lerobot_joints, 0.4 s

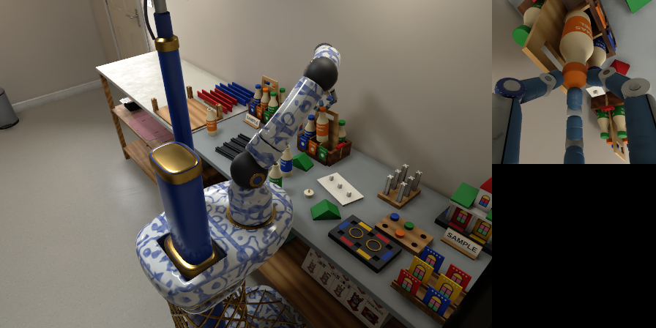R joints 12 44 55 79 -40 61 -74, 613 210 246, 22 12 -97, -48 88 0, 18, tips 0 -21 146, 19 11 146, -6 4 142. Torso joints 593. Base. Camera -424 -647 947, 47 64 -60, 79 -61 -4
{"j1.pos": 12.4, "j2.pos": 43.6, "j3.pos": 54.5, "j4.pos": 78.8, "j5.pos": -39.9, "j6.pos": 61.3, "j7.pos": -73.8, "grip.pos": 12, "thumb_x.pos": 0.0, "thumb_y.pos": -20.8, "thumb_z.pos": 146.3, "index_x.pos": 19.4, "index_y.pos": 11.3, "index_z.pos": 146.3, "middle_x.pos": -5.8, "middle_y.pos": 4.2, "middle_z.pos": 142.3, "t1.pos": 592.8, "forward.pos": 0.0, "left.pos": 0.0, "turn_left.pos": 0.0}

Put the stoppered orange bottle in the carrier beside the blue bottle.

{"j1.pos": 15.1, "j2.pos": 45.4, "j3.pos": 56.6, "j4.pos": 77.7, "j5.pos": -36.8, "j6.pos": 60.3, "j7.pos": -76.6, "grip.pos": 2, "thumb_x.pos": 1.0, "thumb_y.pos": 4.3, "thumb_z.pos": 132.3, "index_x.pos": -3.9, "index_y.pos": -15.2, "index_z.pos": 125.3, "middle_x.pos": -4.4, "middle_y.pos": 2.2, "middle_z.pos": 141.7, "t1.pos": 592.9, "forward.pos": 0.0, "left.pos": 0.1, "turn_left.pos": 0.0}
